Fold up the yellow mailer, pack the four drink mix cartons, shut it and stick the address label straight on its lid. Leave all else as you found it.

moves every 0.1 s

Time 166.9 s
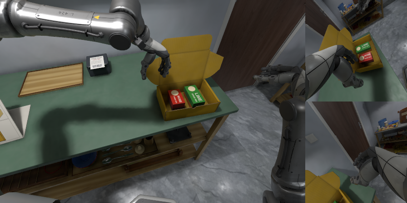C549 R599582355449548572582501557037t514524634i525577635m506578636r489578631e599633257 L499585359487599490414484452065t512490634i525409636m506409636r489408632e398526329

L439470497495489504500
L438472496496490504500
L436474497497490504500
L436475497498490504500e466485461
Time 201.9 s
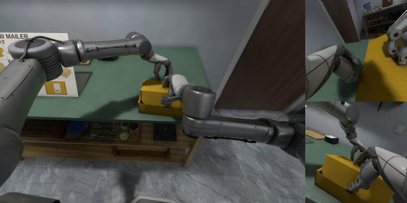C549 R515609358472590534503465594065t511502634i525581635m506585634r489584631e612597297 L515622393512597477411500454027t515471634i525428635m506428635r489428631e419558339

Rt500506501
R499505499502500501500t500503500r500499500 Lt499506500i500497500m500496501r500496500
R498508496505499501500t500500499r500500501 Lt498511499i500493500m500493500r500492500
R498509495501499500500t500499500i500501500m500501500r500501500 Lt498516499i500490500m500490500r500490500
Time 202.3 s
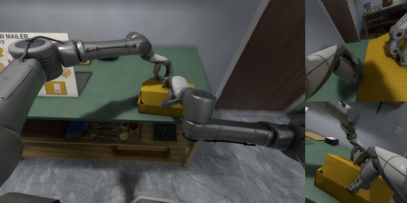C549 R515610357471588538502461592067t511501634i525582635m506587634r489587632e612598296 L515622393512597477411500454035t514475634i525423635m506423635r489422631e419558339

R498508496493500499500i500501500 Lt497517499i500491500m500492500r500492500
R497507497486501497500t500499501r500499500 Lt498515499
R497507498480502496500t500498500i500501500m500499500r499499500 Lt498513499r500498500
R498508498478501495500t499495500i500505500m499502501r499502500e490480521 Lt498511500
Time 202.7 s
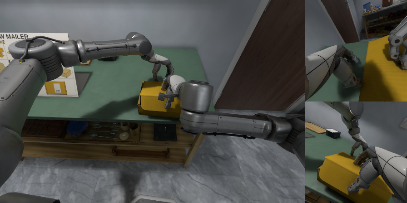C549 R514611355475594524503476597072t510499634i525584635m507590634r489590631e609595301 L515622393512597477411500454053t513486633i525416635m506416635r489416631e419558339

R498505499480501495500t499492499i500513500m499511501r499510500e491480519
R499501498484500496500t499493499i500515500m499517501r499514500e492483515 L500499500t499504501
R499501498487500497500t499496499i500513500m500517500r500512500 L500498504t500501501
R499503498489500497500t500501500m500512500 L490488508506499497500t500499501
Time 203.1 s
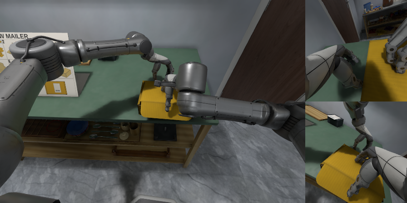C549 R514612354481598499503502600097t509490633i525601635m506606635r488603631e606588307 L515621394512597478411501454059t512491634i525416635m506416635r489416631e420558339

R500504499492500498500t500503501r500501500 L474472511515498493500t501494501
R499506500495500498500t500503501 L459462513520496490500t501493500
R499508500497500499500t500503501m499502501 L452461514521494489500t501494500e444490476
R500511499t500503500m499501501 L450466516520491489500
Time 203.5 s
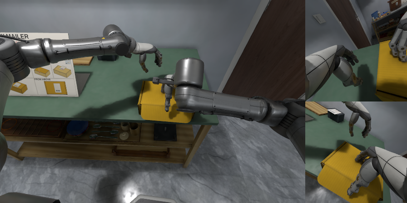C549 R514614354483598493503507600095t509494634i525602635m506608634r488603631e605587309 L498606402526596508417527451052t513484634i525416635m506416635r489416631e400554332

R501512499t501503500m500500502 L449470517519489489500
Rt500503500m499498502 L447475519517487489500t500499500
Rt500502500 L446479520516485489500
R500505499t500502500m499497503r500501500 L446483522515483490500
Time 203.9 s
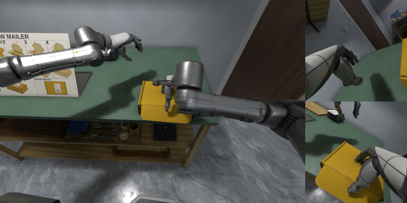C549 R514615354484599495503505600091t510497634i525602635m507607634r488603631e605588308 L476595412536586537433551446050t513483634i525416635m506416635r489416631e381561319

R500497499t500502500m499497503 L445487523514482491500
R500486499m499496503 L445493524514480491500
R500474499m499495501 L444498524513479491500
R501474498 L444504525511477492500
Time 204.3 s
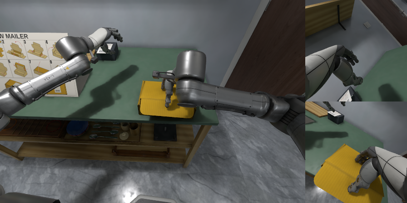C550 R514609353483598492503508600088t510499634i525602635m506604637r488604631e604584310 L455591421533574559454567442050t513483634i525416635m506416635r489416631e377585305

R501487498m500499499 L446510526509475493500
Rm501500499 L449519528507474493500
L454526528505474494500
L463530524502477496500
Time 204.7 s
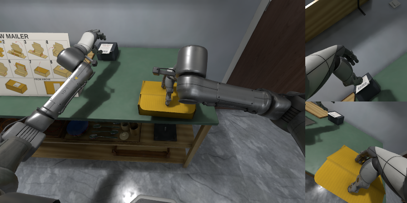C550 R514606353483598492503509600088t510499634i525602635m507603636r488604631e604583311 L431598435514564575486577437050t513483634i525416635m506416635r489416631e394610301

L473529518500481498500
L485520510500487499500
L495509503
L500502500
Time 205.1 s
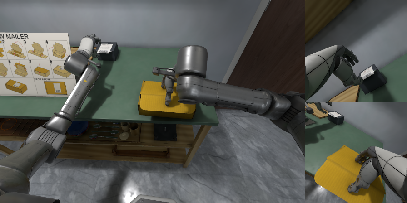C550 R514606353483598492503509600088t510499634i525602635m507603636r488604631e604583311 L424605439505564577496577436050t513483634i525416635m506416635r489416631e408618302

hold
L501500499500499500500
R501499499
hold
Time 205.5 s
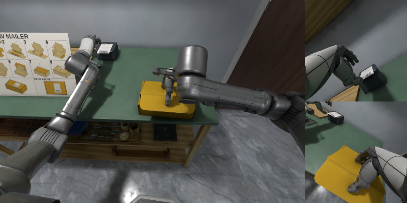C550 R514606353483598492503509600088t510499634i525602635m507603636r488604631e604583311 L424605439504564577497577436050t513483634i525416635m506416635r489416631e409619302

R501498499 L500499499
hold
hold
R501498498
R500490492500499500500
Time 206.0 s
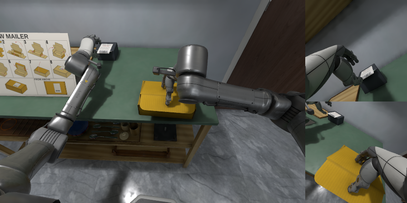C550 R514605353483598492503509600088t510499634i525602635m507603636r488604631e604582311 L424606439504564577497577436050t513483634i525416635m506416635r489416631e409619302

R500482484
R499483478500498500500e502491503
R498490475500498500500
R499504480
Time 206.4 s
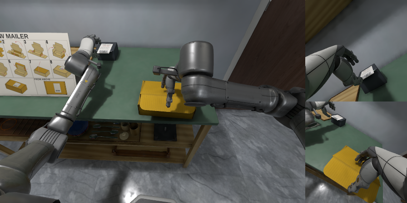C549 R514599345483598492500508600088t510499634i525602635m507603636r488604631e605579312 L424605439504564577497577436050t513483634i525416635m506416635r489416631e409619302

R500516486
R500520491
R500520492
R500518493
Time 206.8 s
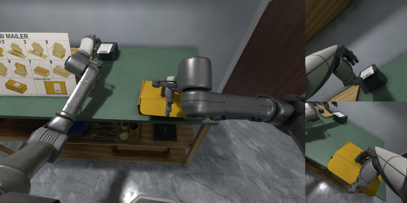C549 R513607341483598492500508600088t510499634i525602635m507603636r488604631e605585309 L424605439504564577497577436050t513483634i525416635m506416635r489416631e409619302

R500516495m499500500
R500514496
R500514496
R500512497m499498500
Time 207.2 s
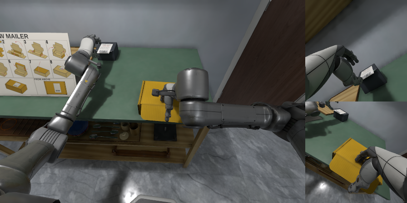C549 R513613340483598492500508600089t510499634i525602635m506605635r488604631e606589306 L424605439504564577497577436050t513483634i525416635m506416635r489416631e409619302

R501510498m500497500
R501510498
R501507499m499496502
R500500499
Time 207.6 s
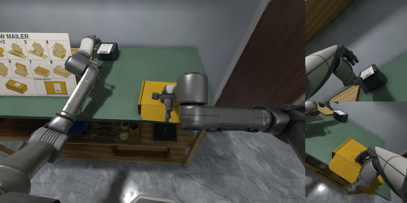C549 R513614340484599494500506600088t510499634i525602635m507605634r489603631e606590306 L424605440504564577497577436050t513483634i525416635m506416635r489416631e410619303

R500491498
R500480498m499496502
R501471499e499480511
R500471499m500501500e500478511
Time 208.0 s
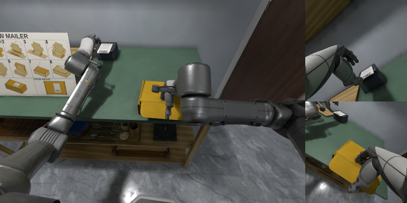C549 R513607339483598492500508600087t510499634i525602635m506601636r489604631e605585309 L424605439504564577497577436050t513483634i525416635m506416635r489416631e409619302

R500475499e501476510
R501485499e502482506
R501494499
hold
